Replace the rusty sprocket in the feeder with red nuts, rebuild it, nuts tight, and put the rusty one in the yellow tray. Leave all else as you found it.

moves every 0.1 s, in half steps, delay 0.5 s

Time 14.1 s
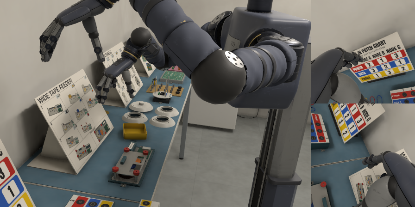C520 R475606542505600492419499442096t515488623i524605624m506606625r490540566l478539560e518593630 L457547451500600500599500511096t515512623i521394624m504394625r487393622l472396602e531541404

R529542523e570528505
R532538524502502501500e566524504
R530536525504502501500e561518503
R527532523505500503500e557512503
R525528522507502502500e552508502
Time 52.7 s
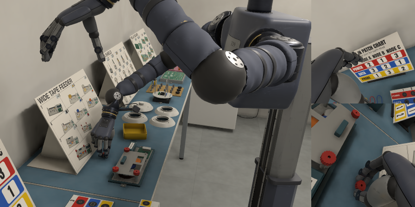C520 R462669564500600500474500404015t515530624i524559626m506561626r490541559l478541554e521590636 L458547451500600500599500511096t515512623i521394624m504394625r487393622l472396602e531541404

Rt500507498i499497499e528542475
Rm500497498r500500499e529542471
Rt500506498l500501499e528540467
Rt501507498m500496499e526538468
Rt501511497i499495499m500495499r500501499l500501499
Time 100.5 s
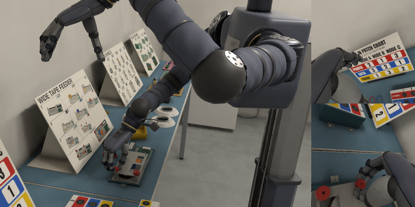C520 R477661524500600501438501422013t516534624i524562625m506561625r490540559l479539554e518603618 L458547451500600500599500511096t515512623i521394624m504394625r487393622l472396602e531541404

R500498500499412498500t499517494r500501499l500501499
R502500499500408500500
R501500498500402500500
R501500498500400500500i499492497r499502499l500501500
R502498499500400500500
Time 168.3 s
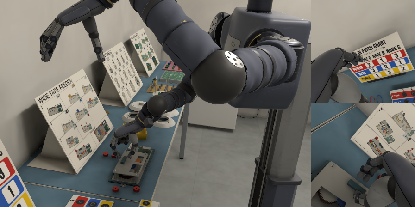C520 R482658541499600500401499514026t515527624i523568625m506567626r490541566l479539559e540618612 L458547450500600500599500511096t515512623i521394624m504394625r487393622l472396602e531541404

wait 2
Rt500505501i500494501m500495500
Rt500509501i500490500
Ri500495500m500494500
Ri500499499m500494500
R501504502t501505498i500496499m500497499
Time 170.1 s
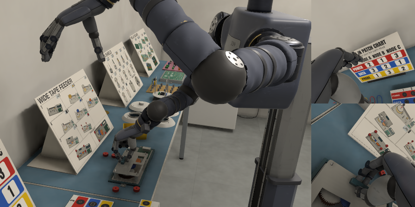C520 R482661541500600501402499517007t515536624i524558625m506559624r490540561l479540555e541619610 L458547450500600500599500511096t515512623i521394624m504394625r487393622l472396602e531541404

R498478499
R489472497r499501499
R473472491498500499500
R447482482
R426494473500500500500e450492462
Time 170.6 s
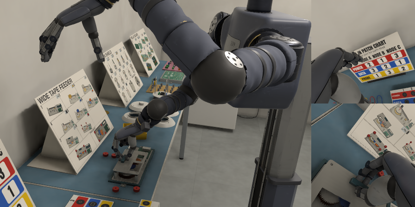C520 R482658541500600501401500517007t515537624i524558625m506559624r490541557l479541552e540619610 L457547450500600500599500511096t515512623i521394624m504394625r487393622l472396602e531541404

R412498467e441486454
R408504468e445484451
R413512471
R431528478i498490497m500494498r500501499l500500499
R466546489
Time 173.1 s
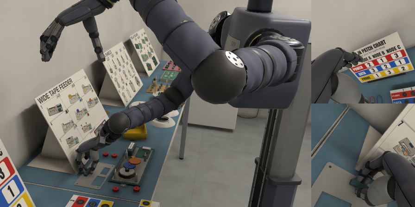C520 R451669530500600500404500528008t514536624i524558626m506559625r490543556l478542551e525617588 L458547451500600500599500511096t515512623i521394624m504394625r487393622l472396602e531541404

R500476500t500493500i500507500m500506500r500499502
R500462500t501495500m500504500r500498506l501498505e488492508
R500452500r500499504l501499504
R500446500r500498504l501498504
R500452500r500498503l501499505
R500474500r500499503
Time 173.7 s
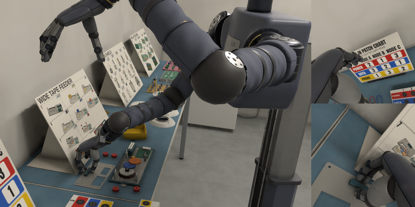C520 R451667530500600500404500528019t514530625i524564626m506564625r490542556l478541551e524616589 L457547451500600500599500511096t515512623i521394624m504394625r487393622l472396602e531541404

hold
Rr500500502
Rr500500502
R502500501500488500500t500494500i500506500m500506500
R511500503500460500500t500487500i500512500m500513500r500501501
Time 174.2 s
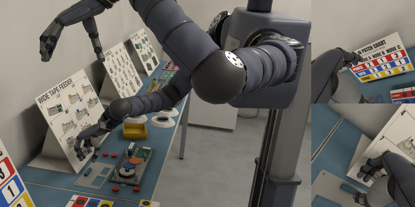C520 R451655530500600500404500528026t515527625i524567626m506567625r490539563l479538558e522615590 L458547451500600500599500511096t515512623i521394624m504394625r487393622l472396602e531541404

R519500509500434500500
R529500515500416500500i500507500m500507500e499474600
R538500516500404500500e494458610
R547500518499396498500
R554498520498392499500
R558498521498396499500
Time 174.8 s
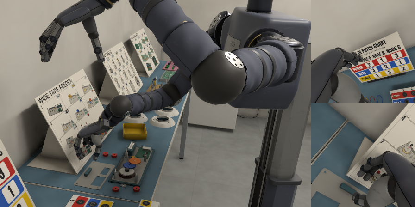C520 R454655531500600500400500500046t515517625i524577626m506578625r490540566l479539560e522614599 L458547450500600500599500511096t515512623i521394624m504394625r487393622l472396602e531541404

R558498521498400499500e471428558
R556500522498404499500e469436538
R554500522499408498500e478458519
R556500522499406498500
R560500522499398498500
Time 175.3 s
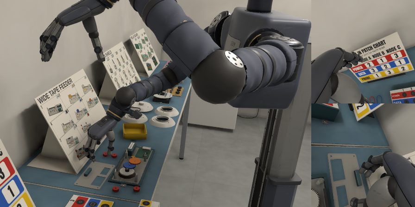C520 R465655535500600501435501424051t515514625i524579626m506580625r490540566l479539560e519599625 L458547451500600500599500511096t515512623i521394624m504394625r487393622l472396602e531541404

R558500521499394498500
R553504518499398498500
R541510513499404498500
R526518509499414498500
R512518505502434499500
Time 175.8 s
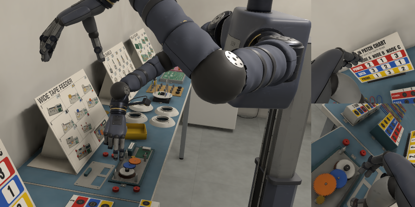C520 R481655541499600501520501402051t515514625i524579626m506580625r490540566l479539560e513589629 L458547451500600500599500511096t515512623i521394624m504394625r487393622l472396602e531541404

R502510501502466499500
hold
hold
R502502501
R501508502e496496499
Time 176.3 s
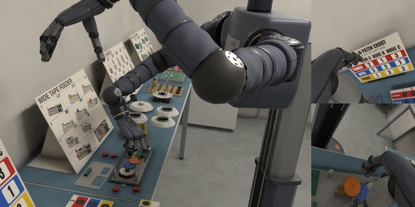C520 R492658545500600499588500453051t515514625i524579626m506580625r490540566l479539560e506590618 L458547450500600500599500511096t515512623i521394624m504394625r487393622l472396602e531541404

R500516500
R500520500
R502522499
R500522500
hold
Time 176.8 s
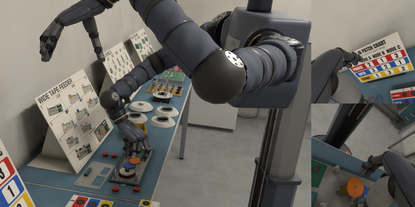C520 R492659546500600500592500461051t515514625i524579626m506580625r490540566l479539560e505589617 L458547451500600500599500511096t515512623i521394624m504394625r487393622l472396602e531541404

R501504502
hold
R500500500
Rt500505500i500495500m500496500
Rt500506500m500495500
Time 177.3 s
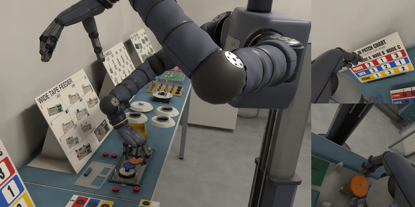C520 R492664546500600500592500461051t515514625i524579626m506580625r490540566l479539560e505591615 L458547451500600500599500511096t515512623i521394624m504394625r487393622l472396602e531541404

Ri500494500m500495500
Rt500505500i500495500m500495500
Rt500502500i500498500m500499500
Rt500507499i500496499m500497499r500500499l500501499
Rt501512497i499494498m500495498r500500497l500500497
Rt501515497i499493498m500493498l501500497
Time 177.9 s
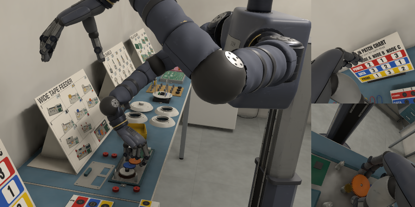C520 R492664546500600500592500461041t515519625i524575626m506575625r490540566l479539560e505591615 L458547451500600500599500511096t515512623i521394624m504394625r487393622l472396602e531541404

R500498500t501513497r500500497l501500497
R500492500t501514497i499493499m500493498r500500497l501501497
R500486500500502500500
R500482500500510500500r500500497l500500498
R502482499500520500500t499492502i501505501m500503502r500500502l500500502
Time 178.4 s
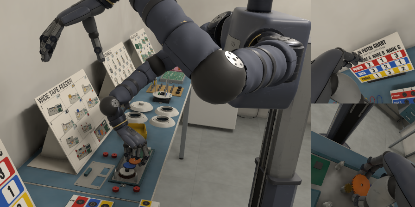C520 R492664546500600500592500461036t515522624i524571625m506573625r490540564l479539557e505591615 L458547450500600500599500511096t515512623i521394624m504394625r487393622l472396602e531541404

R502478499500542500500
R500478500500548500500i501505501m500504502r500500503l500500502
R501488502500526500500r500500502l500500502
Rr500500502
Rr500500502l500500502
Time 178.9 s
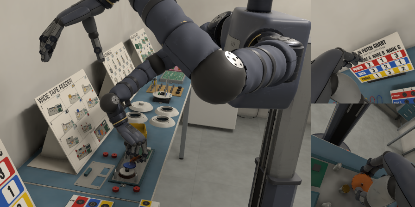C520 R492661546500600500589500454018t516533622i523566624m506567623r490540560l479540554e506590618 L458547450500600500599500511096t515512623i521394624m504394625r487393622l472396602e531541404

R499500498500500500500r500500502l500500502
hold
hold
hold
hold
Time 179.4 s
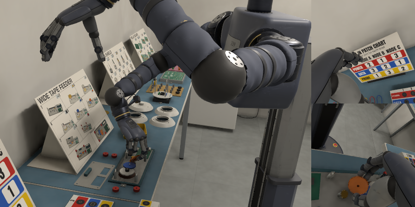C520 R492658546500600500577500436033t514523624i524571625m506571625r490540565l479540558e509590623 L458547451500600500599500511096t515512623i521394624m504394625r487393622l472396602e531541404

hold
R500500500t501499500i500501500m500501500
R500502500t501495500i500505500m500506500
R501504502
R501504502t500496500i500504500
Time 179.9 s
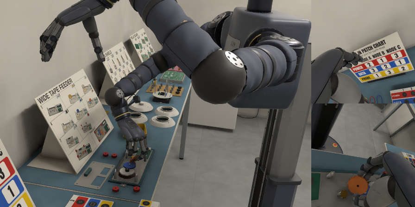C520 R492658546500600500577500436033t514523624i524571625m506571625r490540566l479539559e509590623 L458547451500600500599500511096t515512623i521394624m504394625r487393622l472396602e531541404

R500506500
R500506500
R502506499
R501504498
R503504497
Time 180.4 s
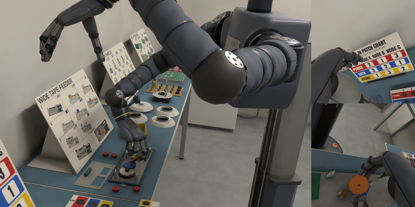C520 R492659546500600500577500436043t515518624i524576625m506576625r490540566l479539559e509590623 L458547451500600500599500511096t515512623i521394624m504394625r487393622l472396602e531541404

R503506497
R503506497
R504506499
R502506499
hold
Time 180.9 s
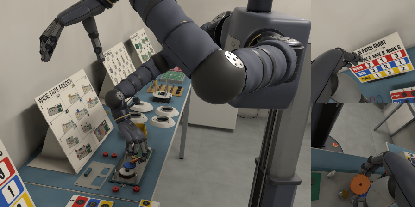C520 R492660545500600500577500436044t515518624i524576625m506577625r490540566l479539559e509591623 L458547451500600500599500511096t515512623i521394624m504394625r487393622l472396602e531541404

hold
hold
R502502499
R502504499
R501506498
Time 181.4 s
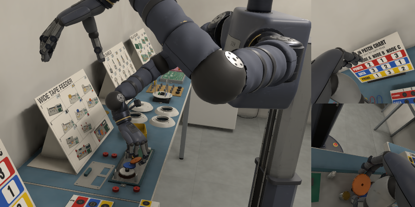C520 R493662545500600500577500436044t515518624i524576625m506577625r490540566l479539559e510591622 L458547450500600500599500511096t515512623i521394624m504394625r487393622l472396602e531541404

R501506498
R501506498
R501506498
R499506498
R499504498
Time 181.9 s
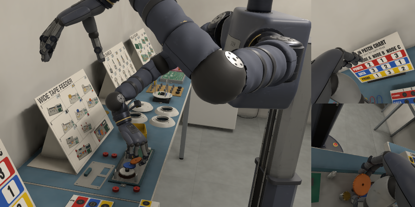C520 R493663545500600500577500436044t515518624i524576625m506577625r490540566l479539559e510592622 L458547451500600500599500511096t515512623i521394624m504394625r487393622l472396602e531541404

hold
hold
R500500500
hold
Rt500505500i500496500m500496500
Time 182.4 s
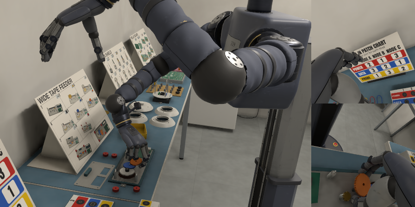C520 R493664544500600500577500436044t515518624i524576625m506577625r490540566l479539559e510593621 L458547450500600500599500511096t515512623i521394624m504394625r487393622l472396602e531541404

Ri500495500m500495500
R499500498m500495500
Rt500503499i500501500m500499499
Rt500507499i499499500m500498499r500501498l500500498
R500500500t500510498i499498499m500496498r500500497
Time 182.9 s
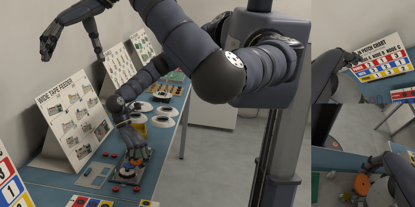C520 R493664544500600500577500436043t515518624i524575625m506576625r490540566l479539559e510593621 L458547451500600500599500511096t515512623i521394624m504394625r487393622l472396602e531541404

R501500498l501500497
Rt500509498i500495499m500494499r500500497
Rr500500497l501501498
Rt500502500i500498500m500498500r500500497l500500498
Rt500500501i500500501m500500501r500500497l500500498
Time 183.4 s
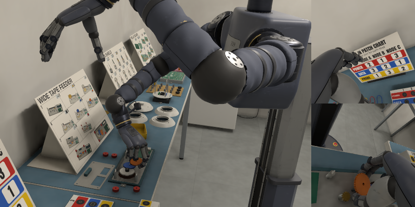C520 R493664544500600500577500436031t515526624i523572625m506573625r490540564l479540558e510593620 L458547451500600500599500511096t515512623i521394624m504394625r487393622l472396602e531541404

Rt500499501r500501498l500500498
Rl500501499
Rt500493501i501503501m500503501r500500506l500499505
Rt500492500i501503500l500499505
Rt500493500
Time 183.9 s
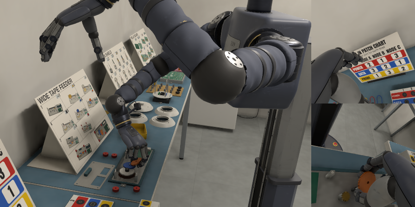C520 R493664543500600500577500436023t515530623i523567624m506568624r490540560l479540555e510593620 L457547451500600500599500511096t515512623i521394624m504394625r487393622l472396602e531541404

Rt500498500i500501500l500500502
Rr499500501
hold
Rr500500501
hold
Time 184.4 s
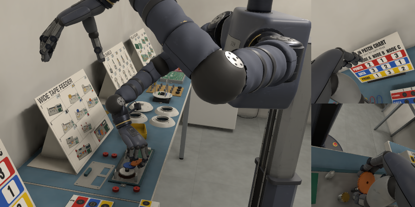C520 R493664543500600500577500436033t515522624i524570625m506571626r491540565l479539558e510593620 L458547450500600500599500511096t515512623i521394624m504394625r487393622l472396602e531541404

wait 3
Rt500495500i500505500m500505500
Rt500491500i500509500m500509500
R502500499
R504500499
hold
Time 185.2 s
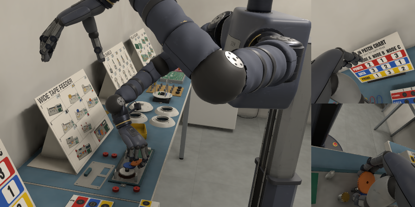C520 R493664543500600500577500436033t515523624i524571626m506571626r490540566l479539560e510593620 L458547450500600500599500511096t515512623i521394624m504394625r487393622l472396602e531541404

R504500501
hold
R500500500
hold
hold
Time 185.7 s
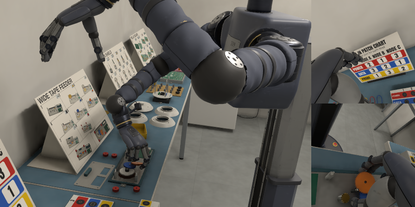C520 R494664543500600500577500436051t515514624i524580626m506580626r490540566l479539560e510593620 L458547450500600500599500511096t515512623i521394624m504394625r487393622l472396602e531541404

R501508502t500497500i500503500m500503500
R501514504t500488500i500512500m500512500
R502514501t500487500i500513500m500513500
R502510499
R502506499
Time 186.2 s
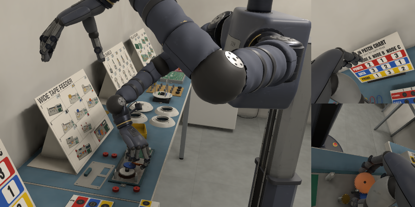C520 R494664543500600500577500436051t515514624i524580626m506580626r490540566l479539560e510593621 L458547450500600500599500511096t515512623i521394624m504394625r487393622l472396602e531541404

R502504499
hold
R502500501
R504500501
hold
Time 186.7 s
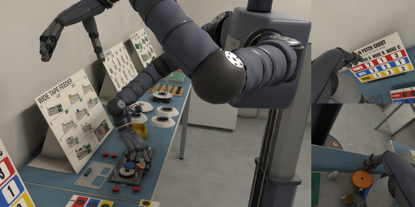C520 R494667543500600500577500436077t515501624i524593626m507593626r490540566l479539560e511594620 L458547451500600500599500511096t515512623i521394624m504394625r487393622l472396602e531541404

hold
hold
R500490500t500509500i500493500m500492500
R500478500t500512500i500489500m500488500
R500470500500508500500i500489500
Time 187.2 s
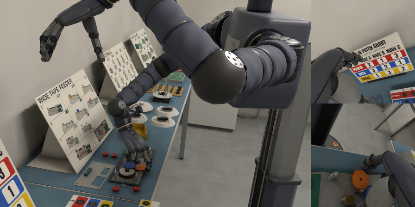C520 R495667543500600500577500436078t515500624i524593626m506593626r490540566l479539560e511594620 L458547451500600500599500511096t515512623i521394624m504394625r487393622l472396602e531541404

R502470499500518500500t500503500i500499500m500499500r500500499
R507478496500534500500t501511500i499496500m500496499r500500498l500500498
R511488495499546498500t500501500i500499500m500498500r499500500l501500500
R508496498500546500500t501509499i500493499m500493499r500500499l500500499
R506502498498542501500t500497500i500499500m500501500r500500501l500500501
R505504496498540501500t500497500m500501500
